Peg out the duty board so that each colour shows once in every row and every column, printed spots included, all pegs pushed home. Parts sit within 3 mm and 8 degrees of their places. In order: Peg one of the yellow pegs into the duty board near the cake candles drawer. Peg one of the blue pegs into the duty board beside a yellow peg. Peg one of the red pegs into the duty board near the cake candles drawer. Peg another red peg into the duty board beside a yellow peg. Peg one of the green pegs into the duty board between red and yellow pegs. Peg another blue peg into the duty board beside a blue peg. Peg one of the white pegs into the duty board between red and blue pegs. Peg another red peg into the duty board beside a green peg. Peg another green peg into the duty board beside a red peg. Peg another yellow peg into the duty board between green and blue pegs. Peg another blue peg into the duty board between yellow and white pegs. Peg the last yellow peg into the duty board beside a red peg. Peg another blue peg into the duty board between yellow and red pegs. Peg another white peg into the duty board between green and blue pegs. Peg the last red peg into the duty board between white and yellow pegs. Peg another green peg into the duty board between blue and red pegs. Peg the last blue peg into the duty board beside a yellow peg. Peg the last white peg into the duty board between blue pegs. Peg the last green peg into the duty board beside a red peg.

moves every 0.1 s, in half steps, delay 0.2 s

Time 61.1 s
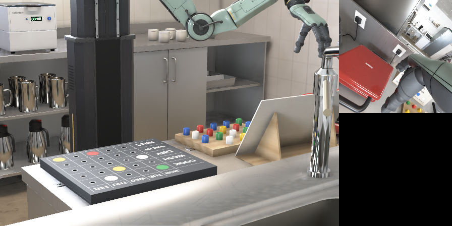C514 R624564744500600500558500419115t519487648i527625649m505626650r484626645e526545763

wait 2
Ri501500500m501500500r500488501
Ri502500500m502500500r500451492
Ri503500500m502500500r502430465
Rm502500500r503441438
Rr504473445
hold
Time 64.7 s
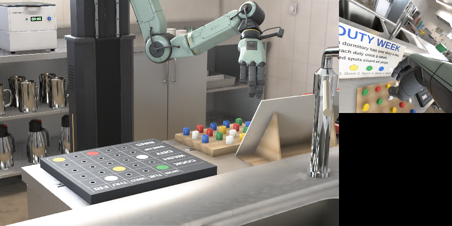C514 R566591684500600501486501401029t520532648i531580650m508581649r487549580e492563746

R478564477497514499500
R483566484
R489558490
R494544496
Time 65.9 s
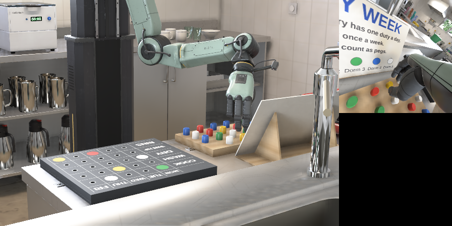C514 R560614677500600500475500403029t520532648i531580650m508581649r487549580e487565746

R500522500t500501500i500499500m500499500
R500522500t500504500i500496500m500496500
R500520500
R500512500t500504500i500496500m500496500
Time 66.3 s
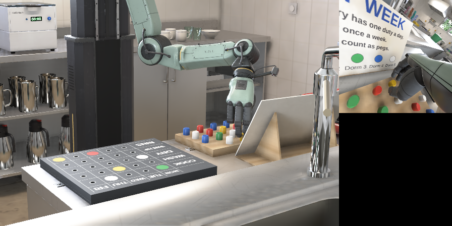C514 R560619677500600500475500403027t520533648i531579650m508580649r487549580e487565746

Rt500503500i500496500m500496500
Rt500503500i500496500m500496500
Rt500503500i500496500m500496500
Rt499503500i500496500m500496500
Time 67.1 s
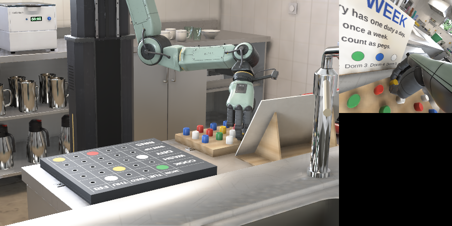C514 R560621677500600500475500403016t519537649i531571650m508574650r487549580e487565746

R501498502
R500492500t501515495i499492497m499491496r500500496
R500482500r500500497
R500468500r500500497
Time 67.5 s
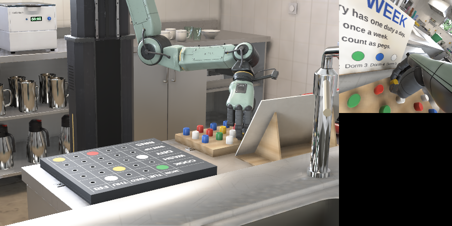C514 R560620677500600500475500403012t520540648i531570649m508573650r487549576e487565746

R497456499t501514496r500500497
R486448484
R471448467t501515496r500501497
R451462448t501518494i498492497m500490496r500501497
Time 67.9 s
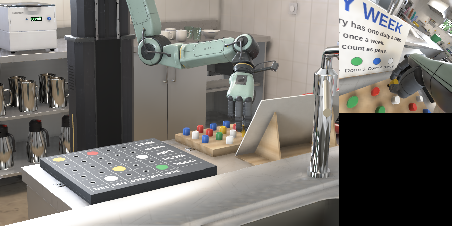C514 R559611675500600500475500403012t520540648i531570649m508572650r487549572e487565746

R435480433t501520493i498491497m500489495r500501497
R430492427t501521493i498490497r500501498
R430498427m500488495r500501498
R430500427r500502499
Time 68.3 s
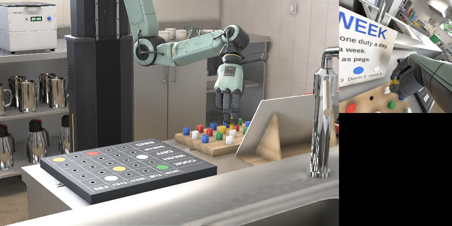C514 R546605662500600501475501403011t520541648i531570649m508572650r487550569e482566743

R430500427
R429498425
R431498424
R432500426
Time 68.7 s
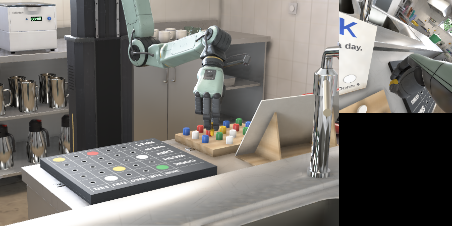C514 R530605646500600501475501403011t520540648i531569650m509573650r487552568e478566739

R430500427
R430500427
R429500425
R430500427
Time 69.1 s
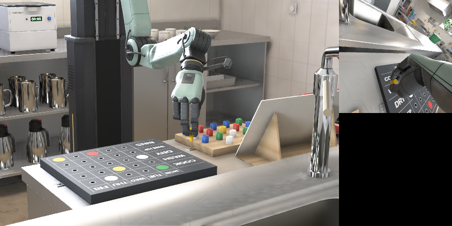C514 R514605629500600501475501403011t520540648i531569650m509573650r487552568e476564732

R432500426
R432504426
R433508428
R442522439
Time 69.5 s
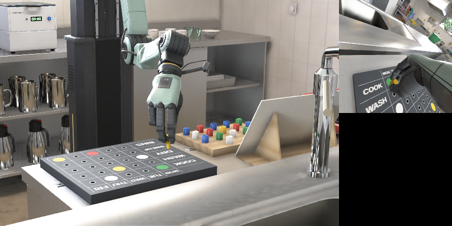C514 R499606612500600501475501403011t520540648i531569650m509573650r487552568e473561723

R455534453
R475536474
R491530491
R502518499
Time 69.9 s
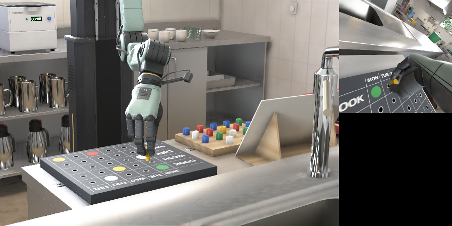C514 R488612602500600501475501403011t519540648i531569650m509573650r487552568e471558715

hold
hold
hold
R500504500
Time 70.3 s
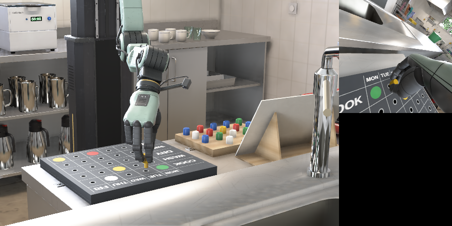C514 R488614602500600500475500403011t519540648i531569650m509573650r487552568e471559715

R498508501
R498514501
R500516500
R500510500
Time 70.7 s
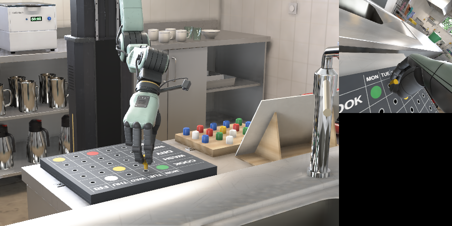C514 R488616602500600500475500403011t519540648i531569650m509573650r487552568e471559716

hold
hold
R501508502
R501518502
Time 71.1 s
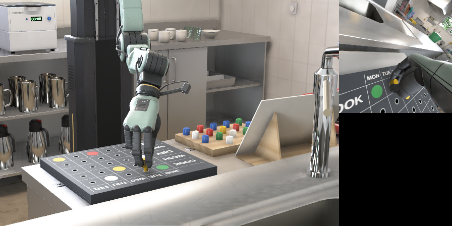C514 R488617602500600500475500403011t519540648i531569650m509573650r487552568e471559716

R500518500
R500514500t501516495i499493497m499491496
R500504500t500505499i499498499m500497499
Rt500500499i500501500m500501500
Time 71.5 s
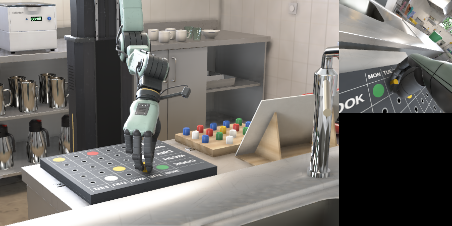C514 R488620602500600500475500403011t519540648i531569649m508572650r487552568e471559716

R500500500t500499500
R500498500i500501500m500501500
R500492500t500499500i500501500m500501500
R500484500t500498500i500503500m500503500
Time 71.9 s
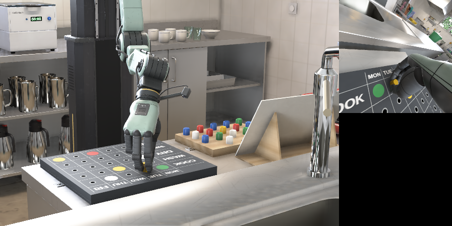C514 R488620602500600500475500403015t519538648i531571650m508574650r487552568e471559716

R500474500t500494500i500509500m500507500r500498503
R503464505t500494500i500509500r500499506
R514460524t500496500m500504500r500499506
R529462548r500499507
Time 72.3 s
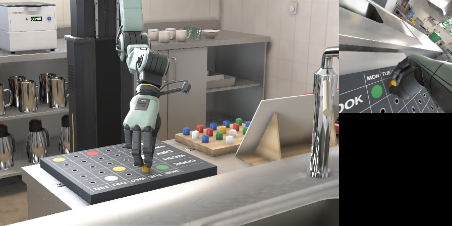C514 R488615602500600500475500403027t519533648i531579650m508580650r487550571e471559716

R543476573r500499505
R553488588r500498505
R556498595
R556500595
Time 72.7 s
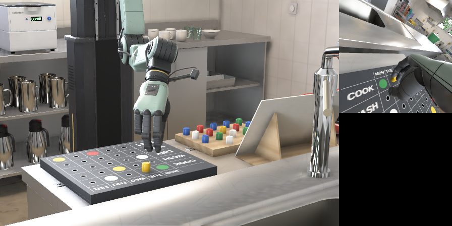C514 R497609617500600499475499403030t519531648i531581650m508581650r487549578e472563728

R558502594
R558502594
R557502597
R557502597
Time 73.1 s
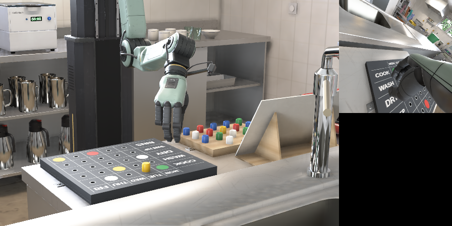C514 R510609637500600499475499403030t519531648i531581650m508581650r487548580e471567742

R557504597m500499500
R555506593
R551512584
R544520574
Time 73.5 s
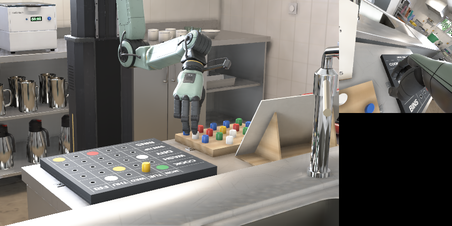C514 R522609659500600499475499403030t519531648i531581650m508581650r487548580e468569751

R530526550502500499500
R517526527
R508516512
hold
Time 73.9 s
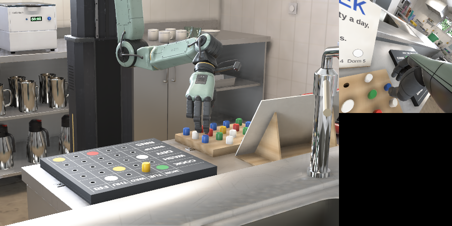C514 R529614670500600499475499403030t519531648i531581650m508580650r487548580e467569755

hold
hold
R500514500
R500526500t500501500m500498500
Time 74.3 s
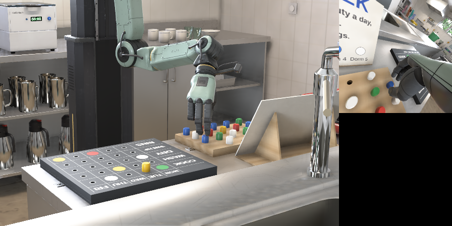C514 R529615671500600500475500403030t519531648i531581650m508580650r487548580e466569755

R500528500t500504500i500496500m500495500
R500522500m500495500
R500512500t500504500i500496500m500495500
Rt500503500i500496500
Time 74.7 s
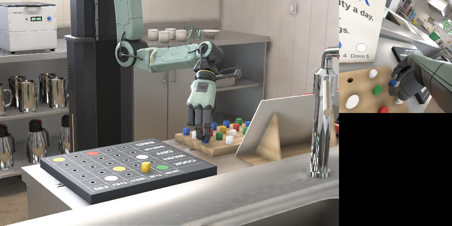C514 R530620671500600500475500403023t519534648i531578650m508576650r487548580e466569755

Rt500503500i500496500m500498500
Rt500503500i500496500m500497500
Rt500504500i500496500m500495500
Rt500499500i500496500m500499499
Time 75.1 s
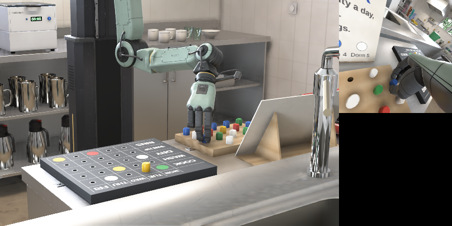C514 R530621671500600500475500403017t519537649i531573650m508573650r487548580e466569755

Ri500495500m500500499
Rt501506498i499499499m500496498
Rt502516496i499497498m499492498r500501497
Rt502519495i498495498m499491497r500500496
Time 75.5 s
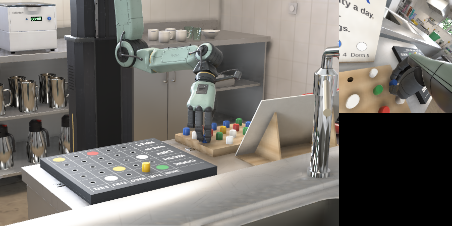C514 R529621671500600500475500403015t519536649i531570650m509572649r487548580e466569755

R500492500
R500482500t501515496i499493498r500500497
R500468500r500500497
R498456496r500500497
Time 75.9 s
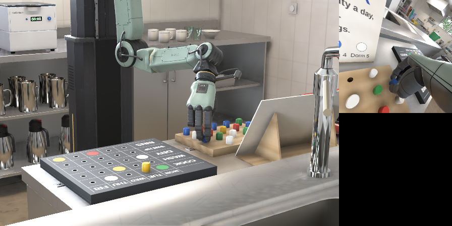C514 R529619671500600500475500403012t520540648i531572650m508571650r487548575e466569755

R489450481t500515495r500501497
R476448463t500516495m500491496r500501497
R461462441r500501497
R449478425t501517495i498492498m499490496r500501497
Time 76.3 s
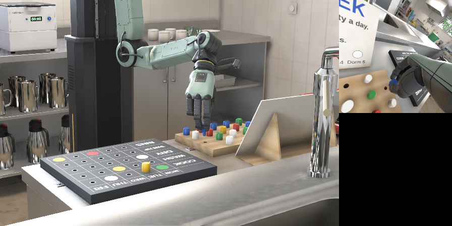C514 R527608667500600500475500403012t520540648i531571650m508571650r487549571e467569753

R443490416t501519494i498491497m499489495
R443496416t501521492i498490496m499488494r500501498
R443500416t501521493r500502499
R442500415
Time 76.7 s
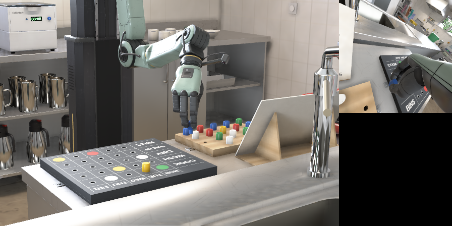C514 R515605649500600501475501403012t520540648i531571650m508571650r487550568e469568747

R442500415
R443500416
R443500416
R442500415
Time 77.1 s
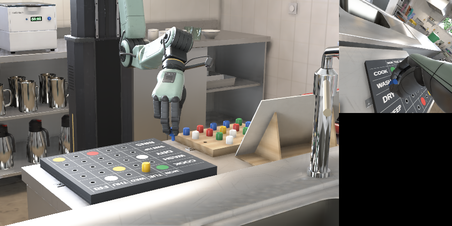C514 R502605630500600501475501403012t520540648i531571649m508571650r487552568e470566737

R444500414
R445500416
R443504416
R445510417
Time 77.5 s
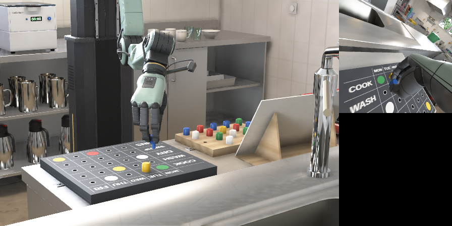C514 R489605611500600501475501403012t520540648i531571649m508571650r487552568e470562723

R453522429
R464534446
R481536469
R495530489
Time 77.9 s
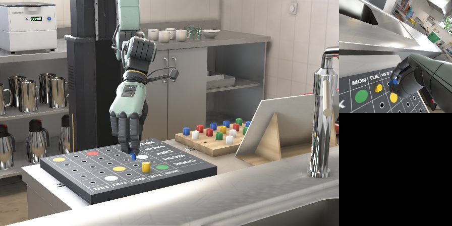C514 R478610596500600501475501403012t520540648i531571649m508571650r487552568e468556711

R502518499
hold
hold
hold
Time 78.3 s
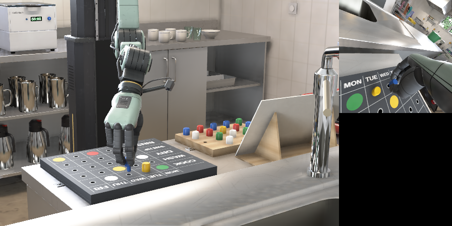C514 R477614594500600500475500403012t520540648i531571649m508571650r487552568e468556710

R500504500
R500508500
R498514501
R500516500
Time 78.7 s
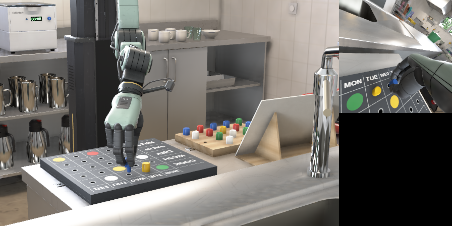C514 R477615594500600500475500403012t520540648i531571649m508571650r487552568e468556710

R500512500
Rt500521493i498491497
hold
hold
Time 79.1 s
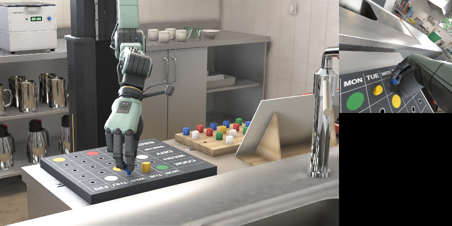C514 R477618594500600500475500403012t519540648i531571649m508571650r487552568e467556710

R500508500
R500516500
R500516500
R500512500t500516495i499493498m500491496
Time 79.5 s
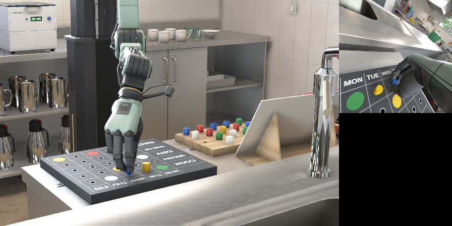C514 R477619594500600500475500403012t519540648i530571649m508571650r487552568e468556710

Rt500505499i500498500m500497499
R500502500t500500499i500501500m500501500
R500502500t500499500
R500500500i500501500m500501500
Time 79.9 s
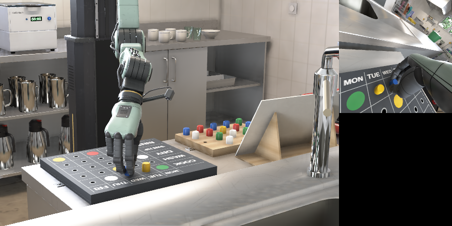C514 R477620594500600500475500403014t519538649i531571650m508572650r487552568e468556709

R501492502t500499500i500501500m500501500
R501484502t500498500i500504500m500503500
R500474500t500494500i500508500m500509500r500498503
R502464504m500508500r500497507
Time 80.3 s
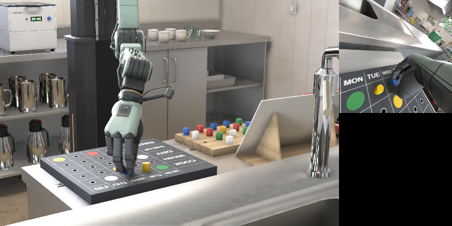C514 R477619594500600500475500403018t519536648i531573650m508573650r487552568e468556710

R513462523m500505500r500497508
R528466544t501499500r500499507
R541476569r500499505
R549488585
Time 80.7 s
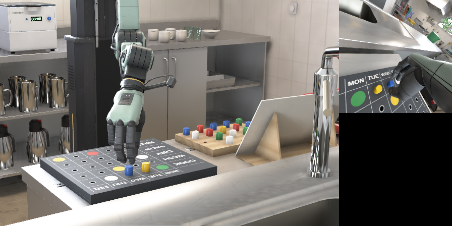C514 R480611599500600499475500403030t519531649i531580650m508581650r487549576e468558715

R552498591r500500502
R554500590
R554502592
R554502590
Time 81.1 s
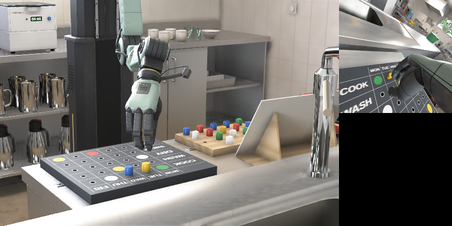C514 R491609618500600499475499403030t520531649i531581650m508581650r487548579e469565731

R554502590
R554502592
R554502592
R554502592
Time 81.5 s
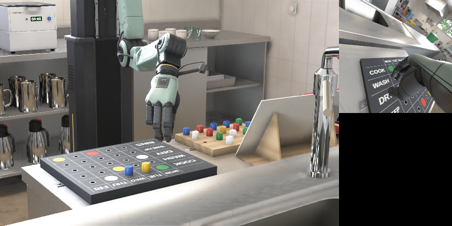C514 R503609638500600499475499403030t520531649i531581650m508581650r487549580e468568745

R554504592
R554504590
R554502590
R554502592
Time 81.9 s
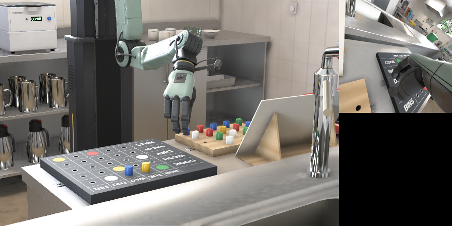C514 R515609658500600499475499403030t520531649i531581650m508581650r487549580e465569754

R554502592
R553504588
R547512580
R541520567
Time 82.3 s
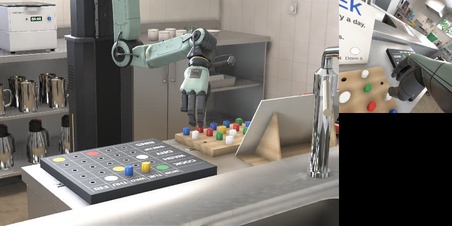C514 R527609678500600499475499403030t520531649i531581650m508581650r487549580e462569759

R529526546
R516526524
R506516508
hold
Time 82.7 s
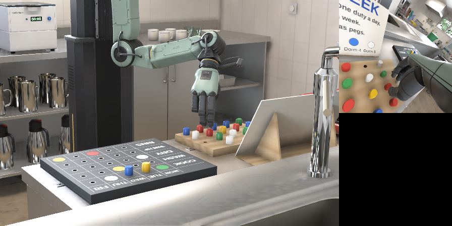C514 R533614689500600499475499403030t520531649i531581650m508581650r487549580e462569759

hold
hold
R501514502
R500528500t500501500i500499500m500499500
R500528500t500505500i500495500m500495500
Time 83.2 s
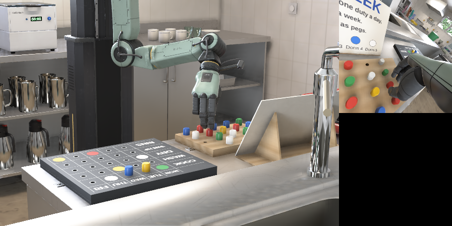C514 R534615689500600500475500403030t520531649i531581650m508581650r487549580e462569759

R500522500
R498512501t500504500i500495500m500495500
R498504501t500504500i500496500m500496500
hold
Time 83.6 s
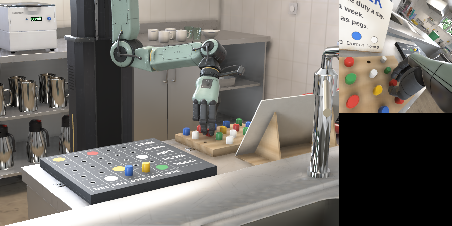C514 R534621689500600500475500403021t520535649i531576650m508577650r487549580e461569759

hold
Rt500509497i499495498m500496498r500500498
Rt501512497i499494498m500495498r500500496
Rt501509497
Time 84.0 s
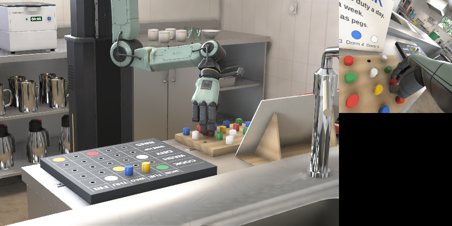C514 R534621689500600500475500403016t520538649i531573650m508573650r487549579e461569760

R500498500t501510497m500495498r500500496
R500492500t501513496i499493498m500494497r500500497
R500482500r500500497
R500468500m500493498r500501497
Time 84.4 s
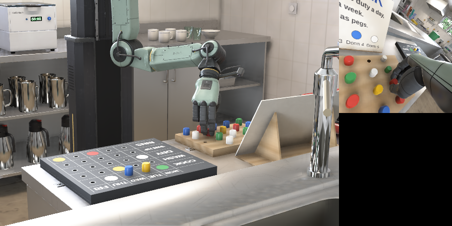C514 R534620689500600500475500403013t520540648i531573650m508573649r487549575e461569760

R498456496t502513496r500501497
R487448482
R473448462r500501497
R457462436t502514496i498492498m499493497
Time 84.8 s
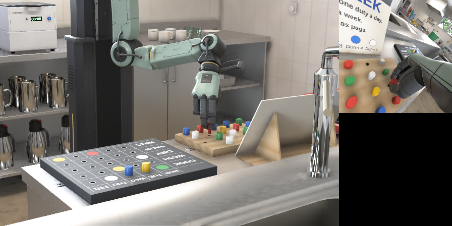C514 R533612688500600500475500403013t520540648i531572649m508572649r487550571e462569759

R444480418t502517495i498491497m499492496r500501498
R439492414t502519494i498490497m499491496r500501499
R438498412t502520493
R437500413
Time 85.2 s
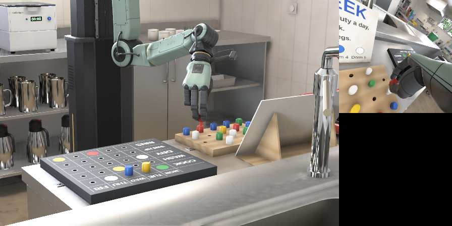C514 R523605673501600501475501403012t520540648i530572650m508572649r487551568e463569758

R437500413i498489496
R438500412
R438502412
R438500410
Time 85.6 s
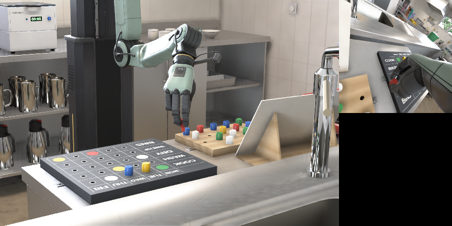C514 R509605654501600501475501403012t520541648i530572650m508572649r487551568e465569752

R438500410
R438500412
R438500412
R438500412
